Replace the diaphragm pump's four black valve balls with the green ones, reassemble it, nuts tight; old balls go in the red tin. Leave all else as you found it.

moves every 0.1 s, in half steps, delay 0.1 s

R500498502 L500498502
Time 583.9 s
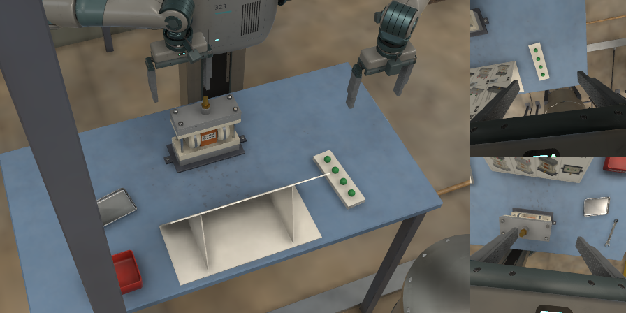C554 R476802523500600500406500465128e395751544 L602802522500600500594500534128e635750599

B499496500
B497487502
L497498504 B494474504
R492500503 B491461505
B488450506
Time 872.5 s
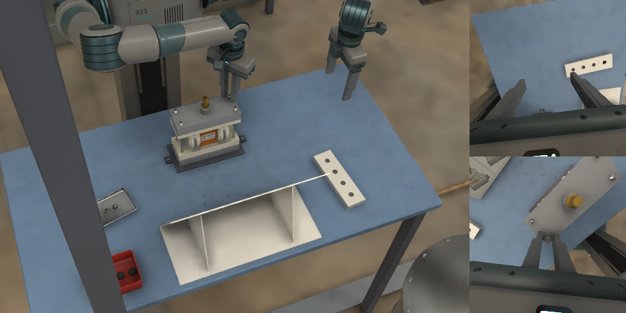C554 R508839553500600500410500543022e432758517 L586829558500600500536500407098e607785637

R498498502500358500500
R498498502500358500500
R498498502500356502500e513552482
R498500502500358502500e512544486
R498500502500360502500e509530491
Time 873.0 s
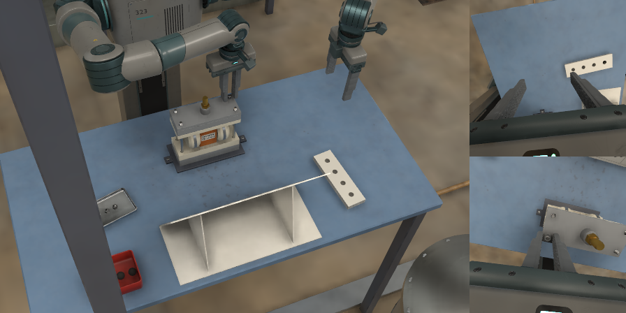C554 R508839553500600500415500447022e434769512 L586829558500600500536500407098e607785637

R498500502500362500500
R498498502500360500500
R496498501500372500500e510540489
R496498501500410500500
hold
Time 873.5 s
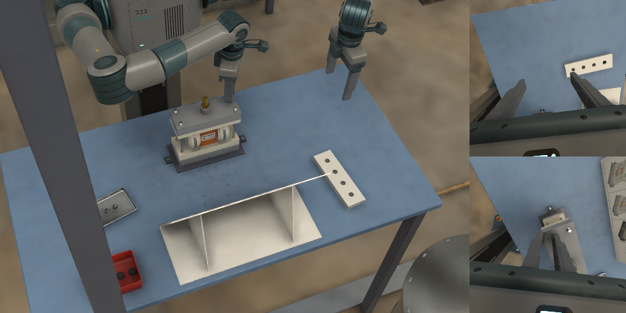C554 R508839553500600500494500400022e435776510 L586829558500600500536500407098e607785637

hold
R498498502500496500484
R498498502
hold
hold
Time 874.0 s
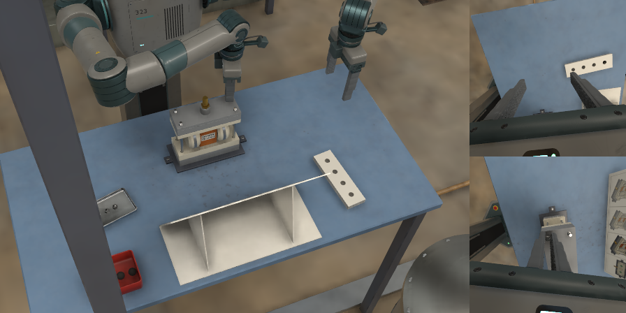C554 R508839553500600500507500400012e436778509 L586829558500600500536500407098e607785637

R498498502500514500500
R498498502500554500500
R498498502500596500500e495468509
R498498502500626500500
R498498502500638500500
R498498502500642500500
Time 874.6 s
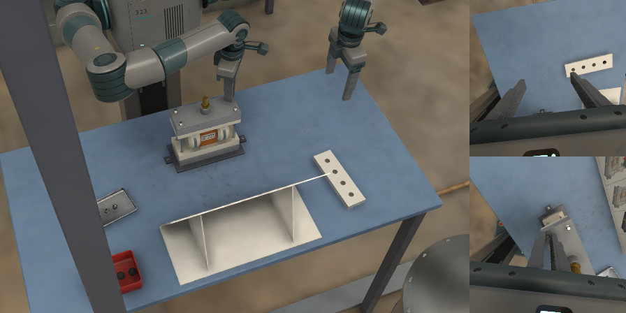C554 R508839553500600500457500410012e434772511 L586829558500600500536500407098e607785637

R498498502500644500500e493454517
R498498502498644500500
R498498502498644500500
R496498501498642500500e494448525
R496498501498642500500
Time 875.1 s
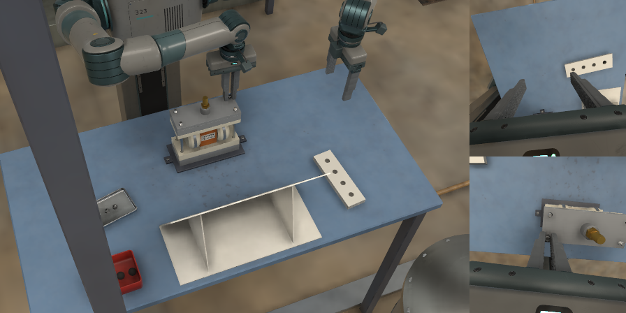C554 R508839553500600500402500479012e433764514 L586829558500600500536500407098e607785637

R496498501498642500500
R496498501498644500500e497444534
R496498501498644500500
R496498501498644500500
R496498501498642500500e502442545
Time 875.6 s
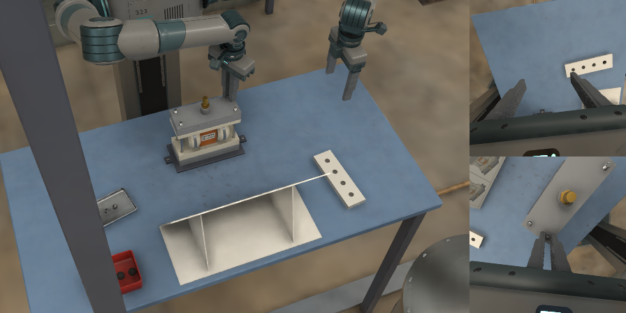C554 R508839553500600500430500571012e432753520 L586829558500600500536500407098e607785637

R496498501498642500500
R496498501498642500500
R496498501498644500500e508440558
R496498501498644500500
R496498501498644500500e514440571
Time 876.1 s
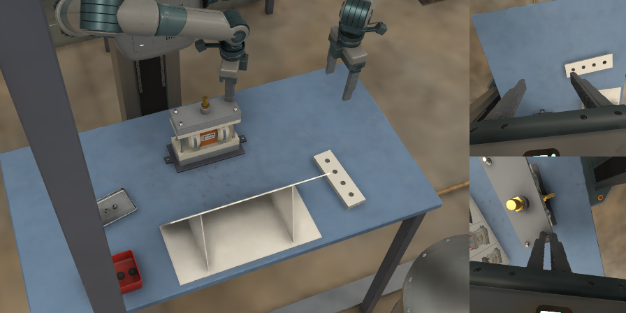C554 R508839553500600500522500598012e432741530 L586829558500600500536500407098e607785637

R496498501498642500500
R496498501500642500500
R496498501500642500500e525450582
R496498501500642500500
R496498501498642502500
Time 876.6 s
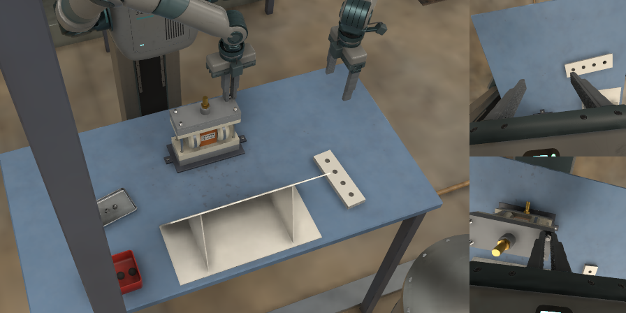C554 R508839553500600501594499533012e434729544 L586829558500600500536500407098e607785637

R496496501498630502500
R498496502498590502500
hold
hold
R498496502500504500500
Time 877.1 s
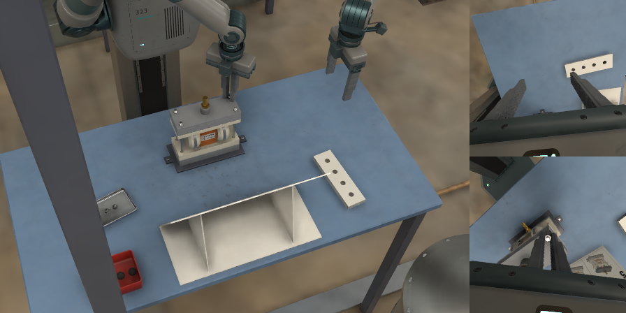C554 R508839553500600500590500457012e439722559 L586829558500600500536500407098e607785637

hold
R498496502500500500510
hold
R496498501500498500500
R496500501500468500500e489520452
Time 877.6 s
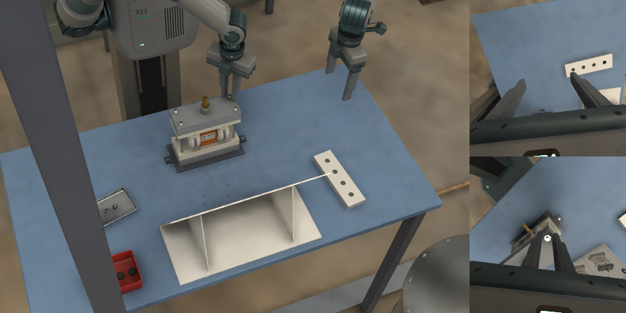C554 R508839553500600500590500456022e439722560 L586829558500600500536500407098e607785637

R496500499500424500500
R496500499500386500500
R496498497500366500500
R498498502500360500500
R498498502500358500500
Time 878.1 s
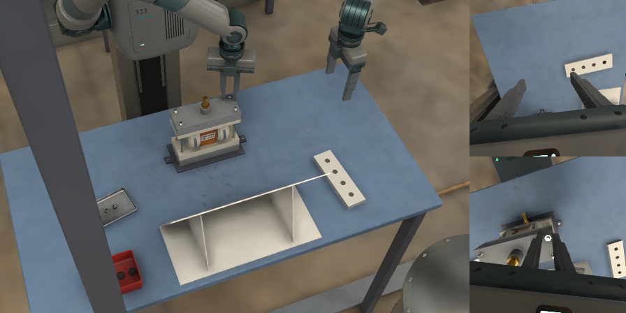C554 R508839553500600500600500505022e435727547 L586829558500600500536500407098e607785637

R498498502500358500500
R498500502502358500500
R498500502502358500500
R498500500502358500500e497566437
R498498502500356500500
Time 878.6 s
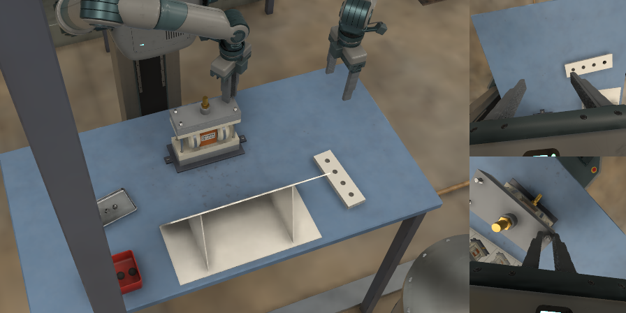C554 R508839553500600500549500587022e432739531 L586829558500600500536500407098e607785637

R498498502500356500500
R498498502500356500500
R496500501502358500500e504564456
R496500501502358500500
R496498501502358500500
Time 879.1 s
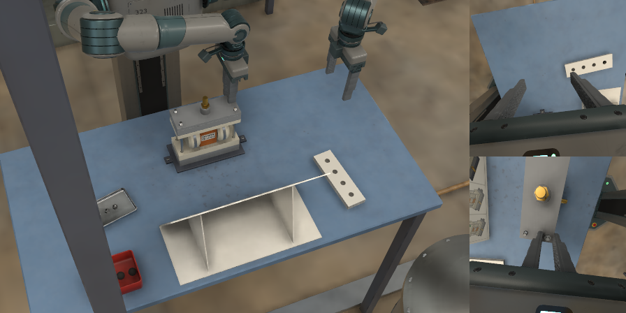C554 R508839553500600500452500588022e432752520 L586829558500600500536500407098e607785637

R498498502500358500500e508558469
R498498502500358500500
R498500502500358500500
R498500502500356500500e509556477
R498500502500356500500
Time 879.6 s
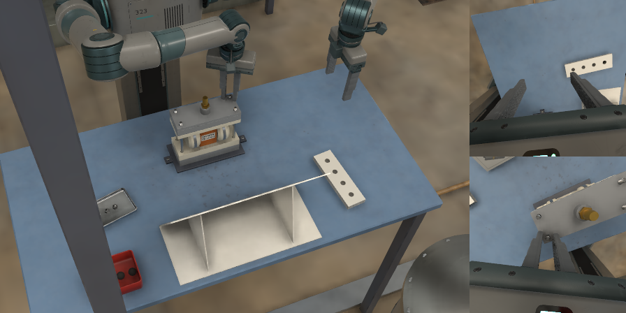C554 R508839553500600500400500507022e433763514 L586829558500600500536500407098e607785637

R496498501500356500500
R496498501500358500500e512536490
R496498501500360500500
R498498502500362500500e509528493
R498500502500362500500
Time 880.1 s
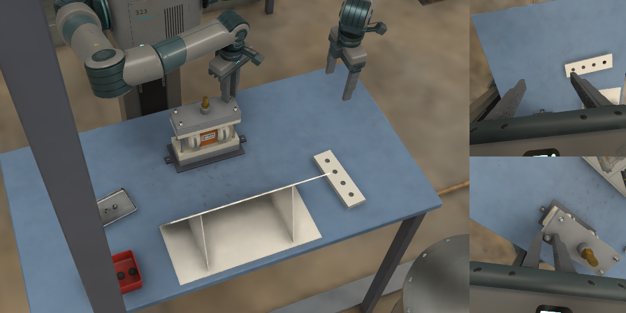C554 R508839553500600500441500420022e434772511 L586829558500600500536500407098e607785637

R498498502500386500500
R498500502500428500500
hold
R496498501500490500484
R496498501
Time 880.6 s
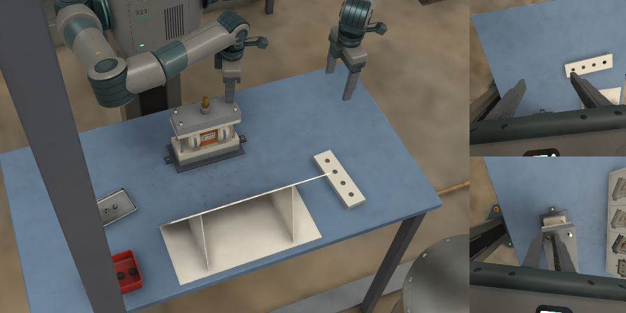C554 R508839553500600500506500400022e436778509 L586829558500600500536500407098e607785637

R496498501500500500500
hold
hold
R496498501500528500500
R496498501500572500500e497474508
R496498501500612500500
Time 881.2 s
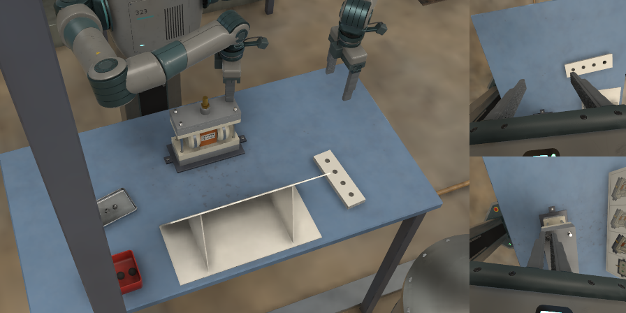C554 R508839553500600500500500400012e435778509 L586829558500600500536500407098e607785637

R496498501500634500500
R496498501498642500500
R496498501498644500500e495454518
R496498501500644500500
R496498501500642500500e495448521
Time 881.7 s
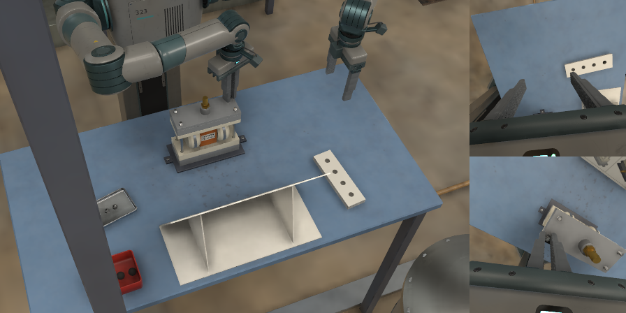C554 R508839553500600500420500440012e434770511 L586829558500600500536500407098e607785637

R496498501500642500500
R496498501500642500500
R496498501500644500500e498448530
R496498501500644500500
R496498501500644500500
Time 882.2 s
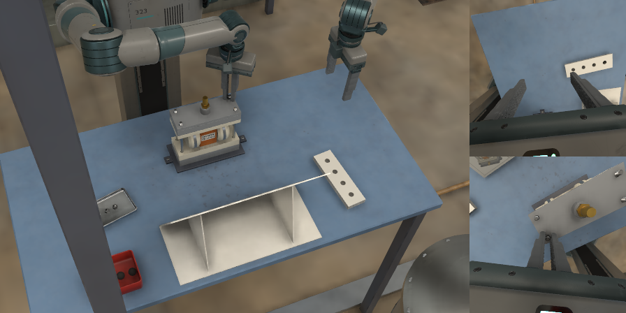C554 R508839553500600500407500536012e432759516 L586829558500600500536500407098e607785637

R496498501498642502500e503442539
R496498501500642502500
R496498501500642502500
R496498501498644500500e506440553
R496498501498644500500
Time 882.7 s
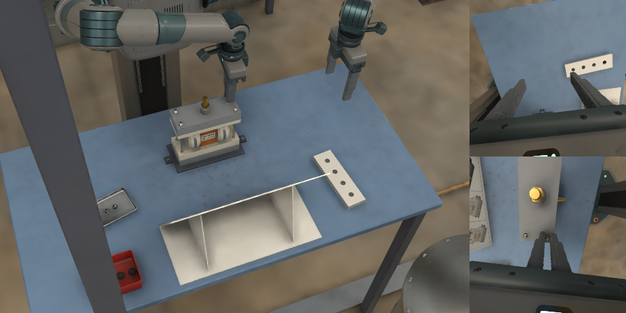C554 R508839553500600501480499598012e432747524 L586829558500600500536500407098e607785637

R496498501498644500500
R496498501498642500500e515440567
R496498501500642500500
R496498501500642502500
R496498501500644502500
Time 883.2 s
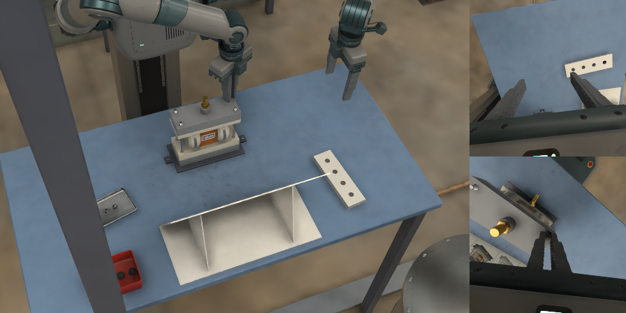C554 R508839553500600501579499562012e433733539 L586829558500600500536500407098e607785637

R496498501500644502500e526452587
R496498501498644500500
R496498501498644500500
R496496501498616502500
R498496502498572502500
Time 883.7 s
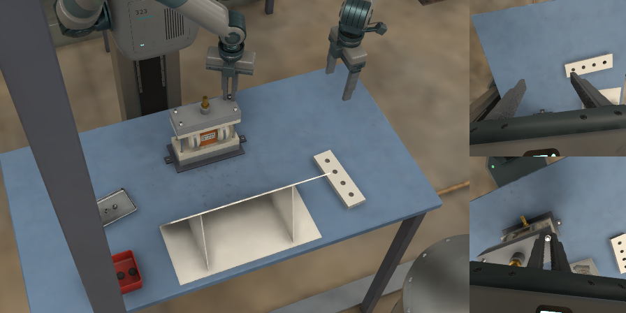C554 R508839553501600501597500476012e436724553 L586829558500600500536500407098e607785637

hold
hold
hold
hold
hold
R498496500500502498510
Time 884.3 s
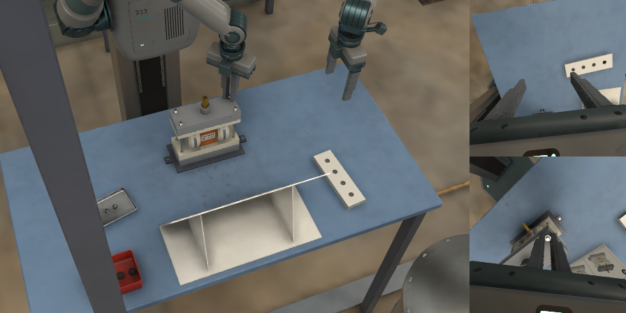C554 R508839553499600500590500456012e439722560 L586829558500600500536500407098e607785637

hold
R496498501
R496500501500476500500e494518461
R496500501500438500500
R496500499500402500500
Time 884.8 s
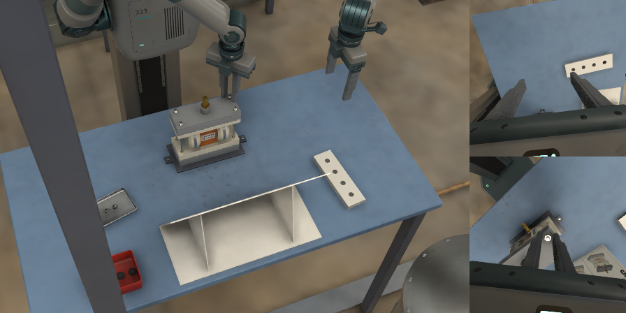C554 R508839553500600500592500461022e438722559 L586829558500600500536500407098e607785637

R496500499500384500500
R496500501500378500500
R498498502500378500500
R498498502500402500500
R498498502500438500500
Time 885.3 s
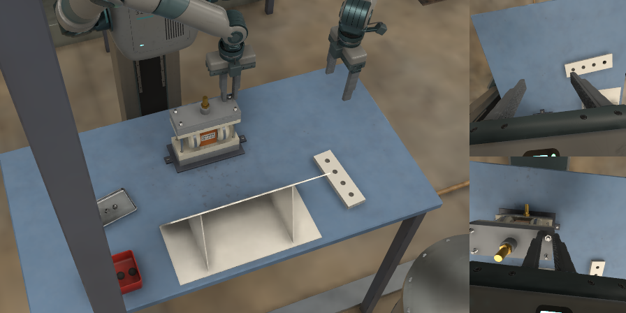C554 R508839553500600500589500545022e434732540 L586829558500600500536500407098e607785637

hold
R498498502500492500484
hold
hold
hold
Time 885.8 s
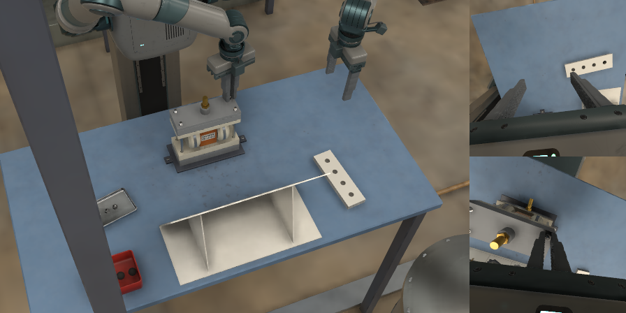C554 R508839553500600500583500556012e433733538 L586829558500600500536500407098e607785637

hold
R496498501500526500500
R496498501500564500500
R496498501500576500500
R496498501500558500500
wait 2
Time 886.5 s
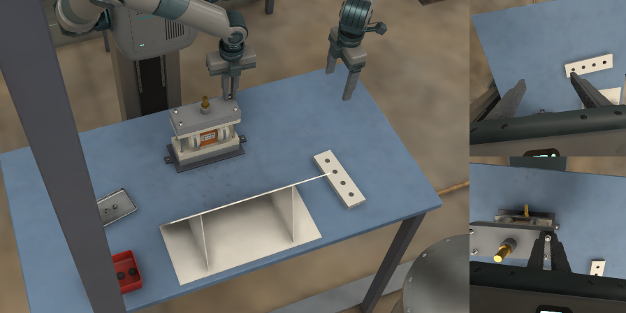C554 R508839553500600500596500527012e434730542 L586829558500600500536500407098e607785637

hold
hold
R496498499500528500500
R496498499500552500500
R498498500498572500500
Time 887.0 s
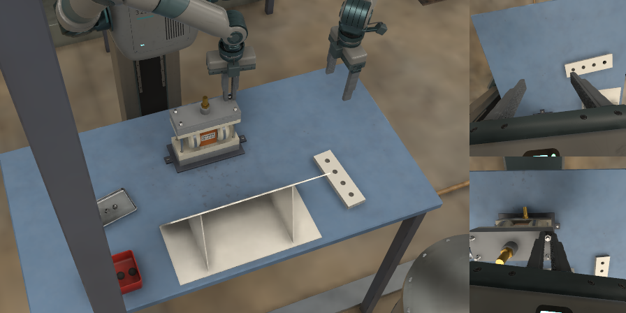C554 R508839553500600501598500518012e434730543 L586829558500600500536500407098e607785637

R496498501498574502500
R496498501498554502500
R496498501500532500500
hold
R496498499
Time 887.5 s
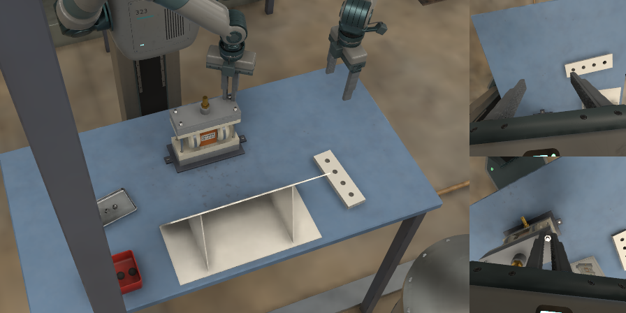C554 R508839553500600500598500480014e436726551 L586829558500600500536500407098e607785637

hold
hold
R496498499498500500510
R496498499500500500508
hold
R498498502500500500500
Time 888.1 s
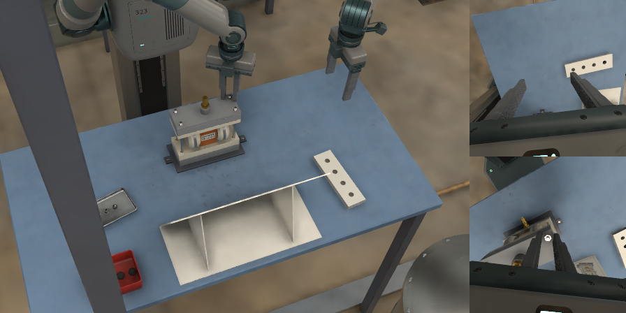C554 R508839553500600500598500479024e436725551 L586829558500600500536500407098e607785637

R498484502
R498458502
R496426499
R491398495500504500500
R469400479500508500500
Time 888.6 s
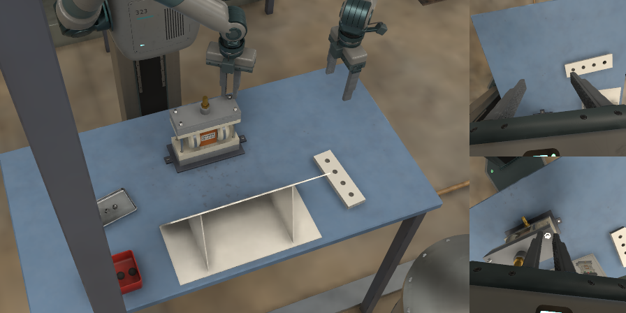C554 R508834552500600500598500479022e434724552 L586829558500600500536500407098e607785637

R438420455500516500500
R409454430500520500503e410490465
R393478414500524500500e399504445
R388492409500524500500e393518428
R386498409500526502500e391526428
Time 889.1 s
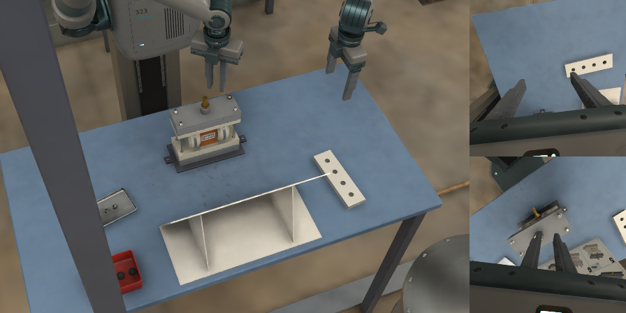C554 R497820543501600500595499469025e417720549 L586829558500600500536500407098e607785637

R386500409500524502500e389536428
R385500411500524502500e388540434
R387508411500524502500e388550434
R391526414500526502500e398556437
R397552417500526502500e406570434
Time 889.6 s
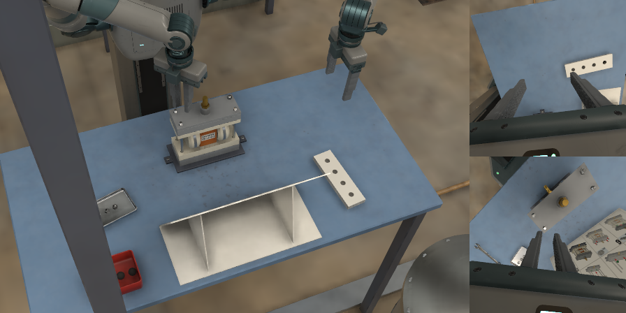C554 R472820522500600500587500451025e389729532 L586829558500600500536500407098e607785637

R404572424500526502500e415580433
R411588429500524500500e419592430
R415596433498524500500e421602430
R416600435498524500500e426604437
R418602438498526502500e429608443
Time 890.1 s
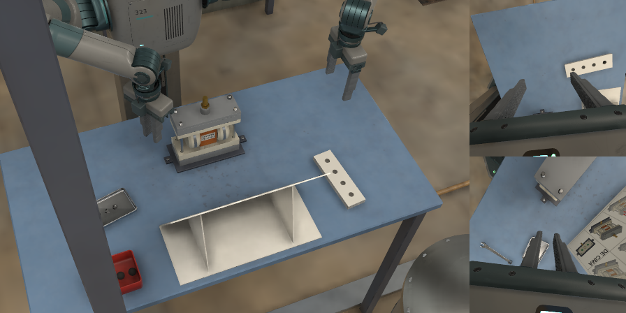C554 R455834508500600501579500438025e374742521 L586829558500600500536500407098e607785637

R420604438500526502500e434604454
R422604438500526500500e433608460
R422602438500524500500e436604469
R424598439498524500500e441596477
R429590445498522500500e446594482
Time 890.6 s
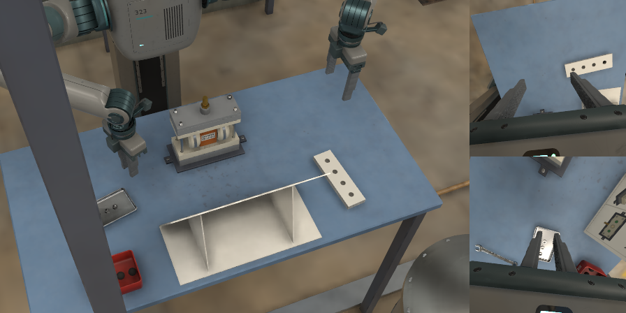C554 R438857494500600501565501424025e357768511 L586829558500600500536500407098e607785637

R438578453498520500500e455582488
R454558465498514502500
R473534480
hold
hold
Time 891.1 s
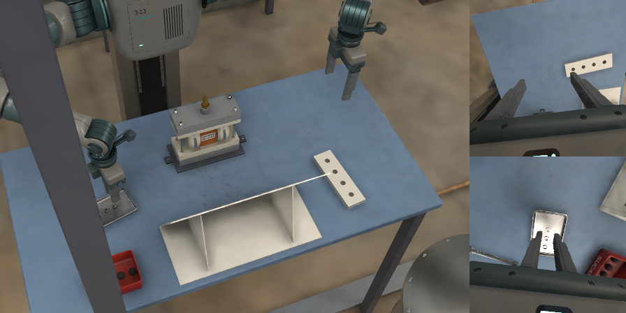C554 R428870485500600500556500417025e350778509 L586829558500600500536500407098e607785637

R498498502500500500500
R498498502
hold
hold
hold
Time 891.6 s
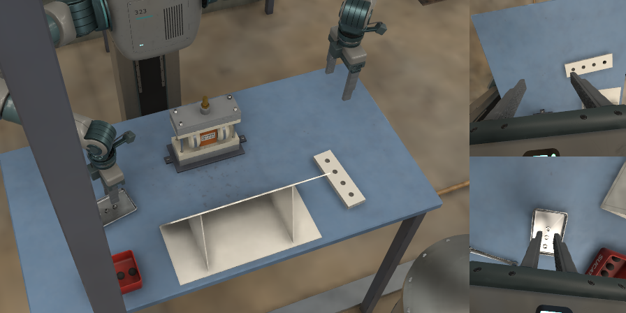C554 R428871485500600500556500417025e350779510 L586829558500600500536500407098e607785637

R502498502
hold
hold
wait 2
R499518504
R499538504
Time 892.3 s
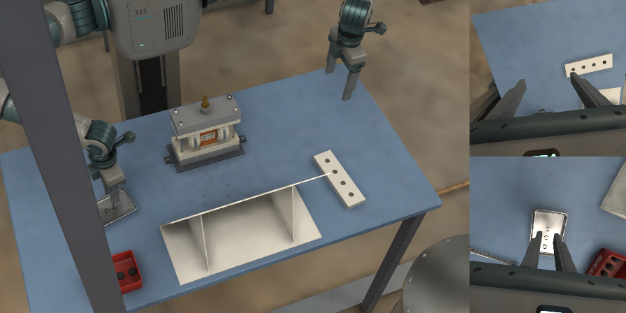C554 R428871485500600500556500417025e350779509 L586829558500600500536500407098e607785637

R499558504
R500564502
R500558502
R498546502
R498528502
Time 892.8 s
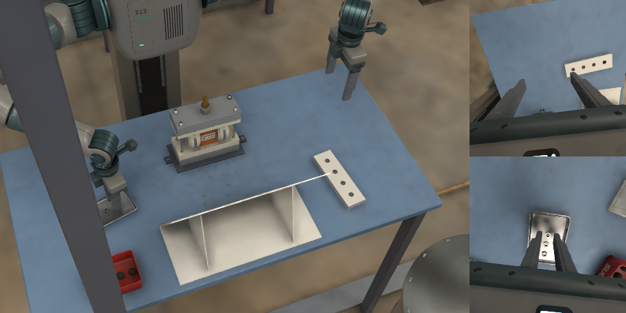C554 R428881485500600500556501417025e352784507 L586829558500600500536500407098e607785637

hold
hold
hold
R500498502500500500482
hold
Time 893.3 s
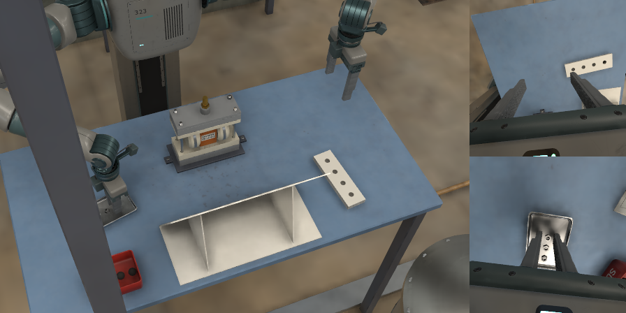C554 R428885485500600500556500417025e352786507 L586829558500600500536500407098e607785637

hold
hold
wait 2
R499476504500478500500
R503456507500456498500e499480506
R510438512500424498500
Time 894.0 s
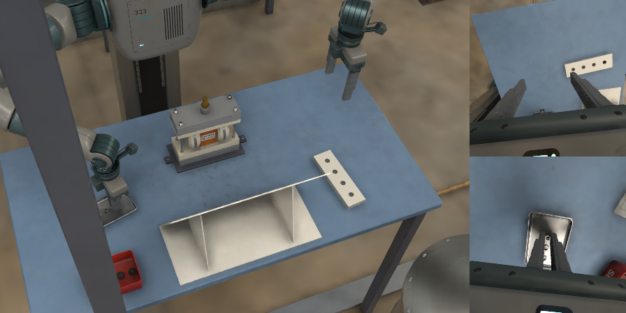C554 R429883485500600500560500420012e352785507 L586829558500600500536500407098e607785637

R519438521500402500500
R529440526500388500500
R534444531500382500500e521480497
R536446533500382500500e525480495
R535448535500380500500e525480495
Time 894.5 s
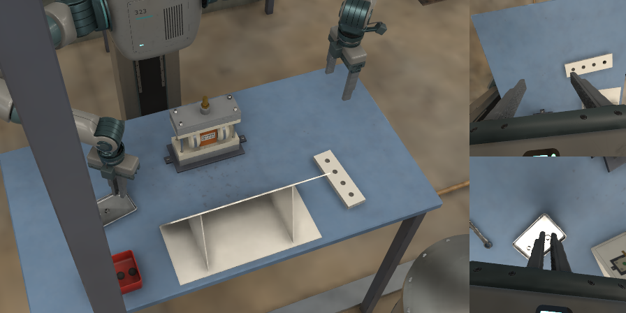C554 R433871490500600500598500478012e353781508 L586829558500600500536500407098e607785637

R535450537502380500500e525482495
R537450536502380500500e529484494
R539450536502380500500e531488492
R539450536500380500500e529484494
R537450536500380498500
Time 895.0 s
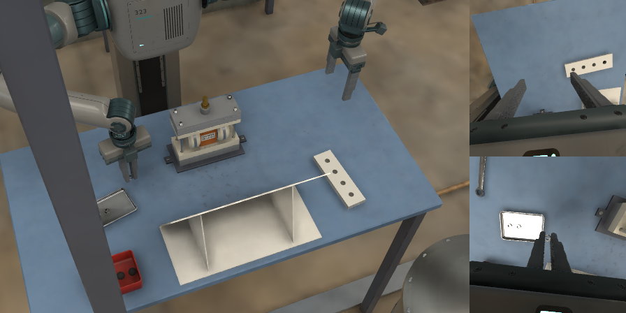C554 R441861497500600500581500559012e358777507 L586829558500600500536500407098e607785637

R537450536502380498500
R537450538502380500500
R537452538502380500500e537488493
R537452538500380500500e539486494
R537450536500380500500e537488493
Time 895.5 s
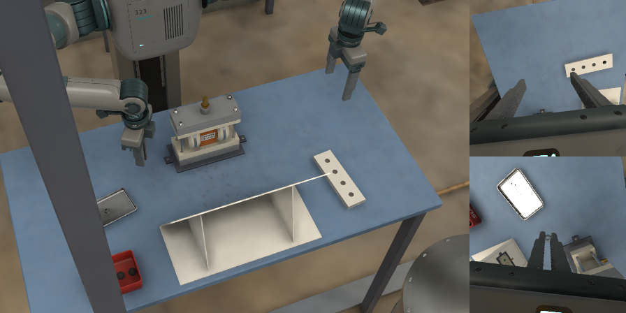C554 R450850505500600500501500600012e365773506 L586829558500600500536500407098e607785637

R537450536500380500500e540492492
R537450536502380500500e542494492
R537452536502380500500e544496492
R539452538502380500500e546496492
R539454538500380500500e548496493
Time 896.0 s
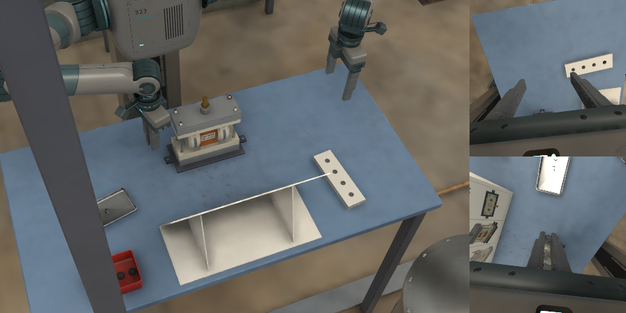C554 R457841511500600500432500573012e372771505 L586829558500600500536500407098e607785637

R539454538500380500500e549498493
R539456540502380500500e552502491
R541458540502380500500e554502492
R542462542502380500500e558502492
R544466543500380500500e562504493
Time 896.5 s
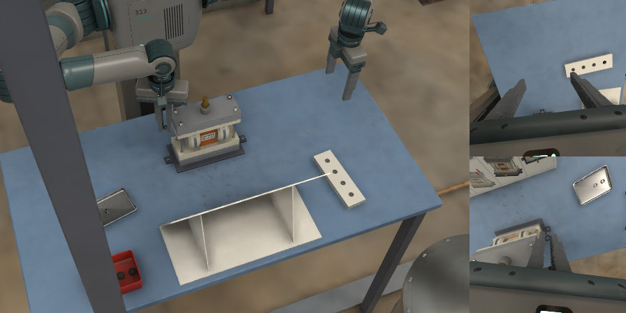C554 R466832519500600500400500497012e381771503 L586829558500600500536500407098e607785637

R546470545500382500500e564508493
R544474543500388500500e564512493
R532482533500420498500e547508497
R516490518500454500500e525506497
Re508506497
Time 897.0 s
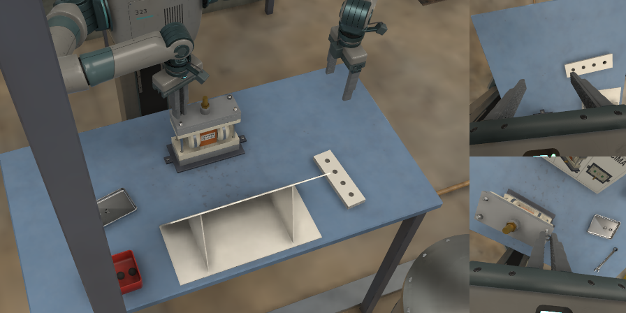C554 R475827526500600500428500431012e394771502 L586829558500600500536500407098e607785637

hold
hold
hold
R496518499
R496536499
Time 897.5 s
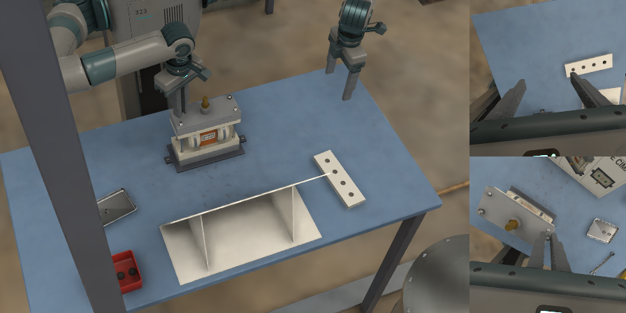C554 R475827527500600500431500428012e395772502 L586829558500600500536500407098e607785637

R494548499
R496546499
R496536499
R496524499
R498516502
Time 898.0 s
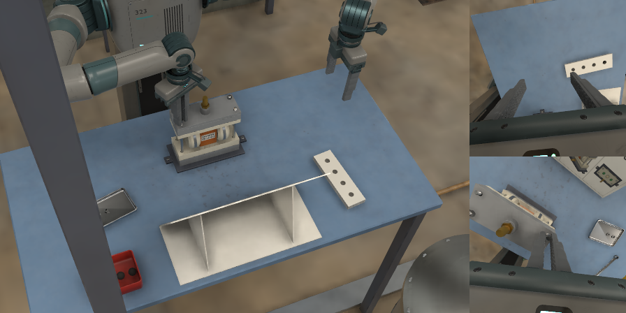C554 R475836526500600500431499428012e395777501 L586829558500600500536500407098e607785637

R498512502
R498508502
hold
hold
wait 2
R498500502500544498500e495490503
